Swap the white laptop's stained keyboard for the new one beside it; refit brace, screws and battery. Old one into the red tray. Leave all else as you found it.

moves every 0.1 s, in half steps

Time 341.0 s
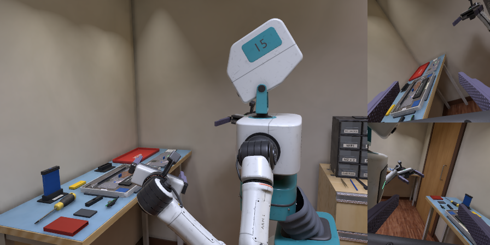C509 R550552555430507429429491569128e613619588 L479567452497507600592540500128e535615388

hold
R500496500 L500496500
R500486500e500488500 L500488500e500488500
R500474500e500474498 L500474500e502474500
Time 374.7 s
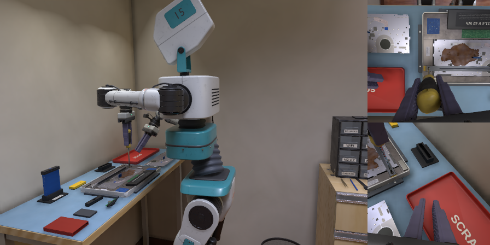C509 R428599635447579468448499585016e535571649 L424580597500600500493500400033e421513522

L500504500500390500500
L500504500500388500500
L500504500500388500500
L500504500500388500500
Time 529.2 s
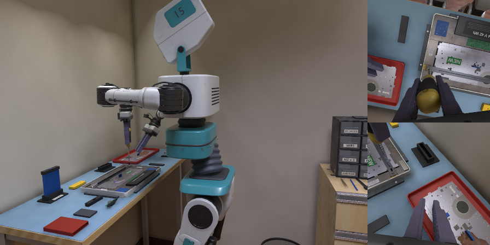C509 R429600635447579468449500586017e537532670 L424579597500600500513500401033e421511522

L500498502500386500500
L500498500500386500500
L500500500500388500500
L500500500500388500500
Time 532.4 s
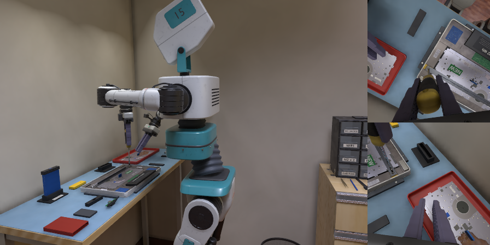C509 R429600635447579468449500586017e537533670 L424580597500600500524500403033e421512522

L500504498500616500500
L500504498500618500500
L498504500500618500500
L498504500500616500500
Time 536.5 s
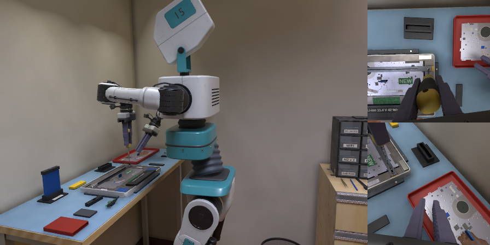C509 R429600635447579468449500586017e537533670 L424580597500600500531500595033e422509523

L500504500500614500500
L500504500500616500500
L500504500500616500500
L500504500500616500500
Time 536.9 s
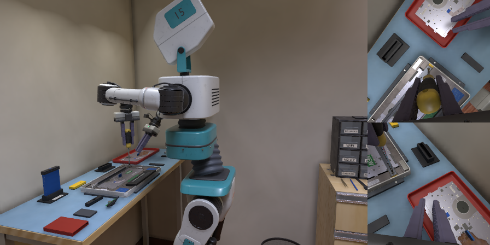C509 R429600635447579468449500586017e537533670 L424580598500600500588500547033e422510523

L500504500500616500500
L500504498500616500500
L500504498500616500500
L500504498500616500500
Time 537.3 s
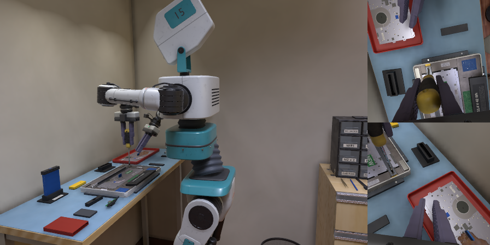C509 R429600635447579468449500586017e537533670 L424580597500600500588500453033e421511522

L500504500500614500500
L500504500500614500500
L500504500500616500500
L498504498500616500500
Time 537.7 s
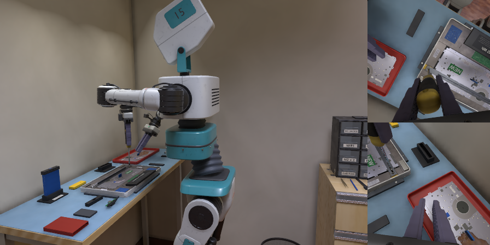C509 R429600635447579468449500586017e537533670 L424580597500600500521500402033e421512522

L498504498500616500500
L498504500500616500500
L498504500500616500500
L498504500500616500500
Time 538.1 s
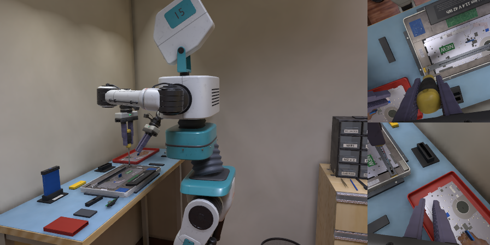C509 R429600635447579468449500586017e537533670 L424580597500600500439500421033e421512522

L500504500500614500500
L500504500500606500500
L500504500500568500500
hold
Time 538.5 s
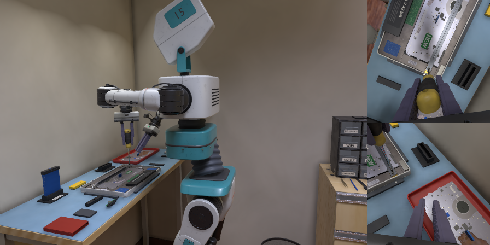C509 R429600635447579468449500586017e537533670 L424580597500600500402500480033e421513522

L500502500500506500500
hold
hold
L500496500
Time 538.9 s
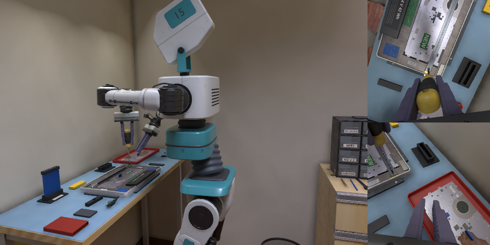C509 R429600635447579468449500586017e537533670 L424580597500600500402500483033e421513522

L500490500500492500500
L500490500500452500500
L500496500500408500500
L500498500500390500500
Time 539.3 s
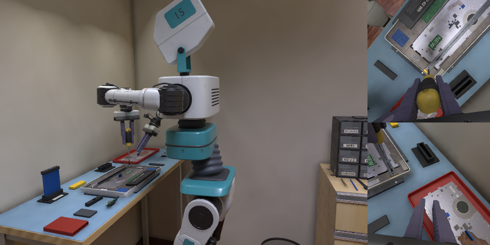C509 R429600635447579468449500586017e537533670 L424579597500600500420500440033e421512522

L500498500500388500500
L500500500500388500500
L500500500500386500500
L500500500500386500500
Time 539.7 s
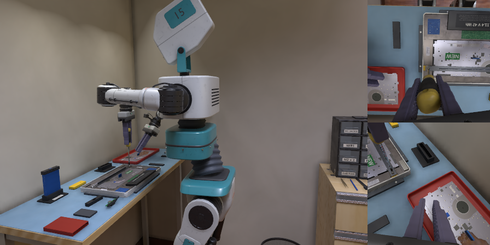C509 R429600635447579468449500586017e537533670 L424579597500600500495500400033e421511522

L502500500502388500500
L502500502502388500500
L500498502500386500500
L498500500500386500500
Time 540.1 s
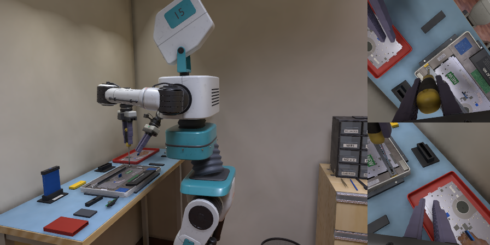C509 R429600635447579468449500586017e537533670 L424579597500600500573500431033e421510522

L498500500500388500500
L500500500500388500500
L500498500500386500500
L500498502500386500500
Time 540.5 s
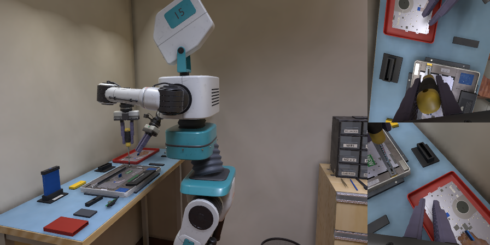C509 R429600635447579468449500586017e537533670 L424579597500600500599500511033e421509522

L500500500500386500500
L500500500500388500500
L498500500500388500500
L498500500500386500500
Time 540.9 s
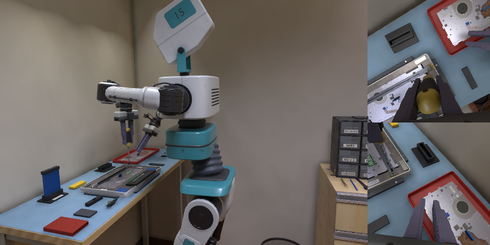C509 R429600635447579468449500586017e537533670 L423579597500600500556500583033e422508522

L500500500500386500500
L500498500500388500500
L500500498500396500500
L500508498500434500500
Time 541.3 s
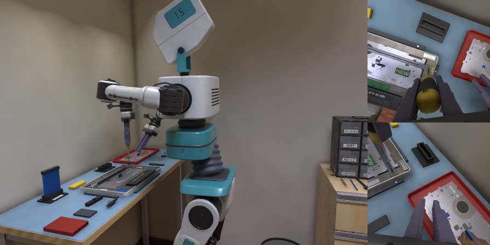C509 R429600635447579468449500586017e537533670 L423579597500600500480500598033e422507522

L500512500500484500500
L500508500500544500500
L500504502500592500500
L500504500500610500500
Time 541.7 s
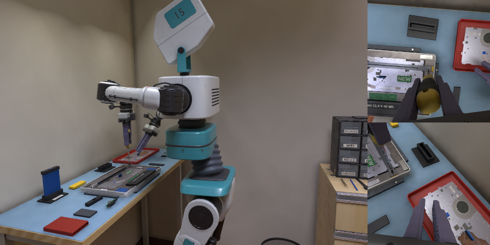C509 R429600635447579468449500586017e537533670 L423580597500600500522500598033e422508522

L500504500500614500500
L502504500500616500500
L502504500500616500500
L500504500500614500500
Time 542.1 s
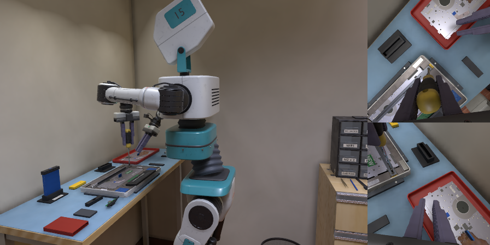C509 R429600635447579468449500586017e537533670 L424580598500600500589500547033e422509523

L500504500500614500500
L500504500500616500500
L500504500500616500500
L500504498500614500500
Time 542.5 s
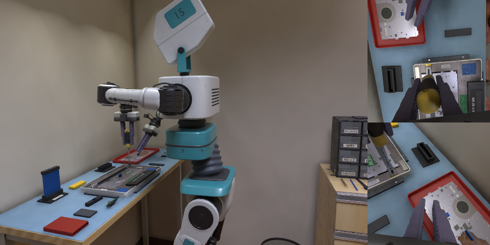C509 R429600635447579468449500586017e537533670 L424580597500600500593500462033e422510523

L500504498500614500500
L500504498500616500500
L500504498500616500500
L500504498500614500500
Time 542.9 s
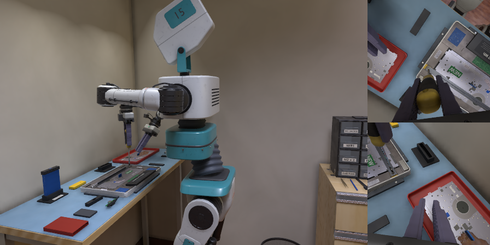C509 R429600635447579468449500586017e537533670 L424580597500600500531500405033e421511522

L500504500500614500500
L500504500500616500500
L498504500500616500500
L498504500500614500500
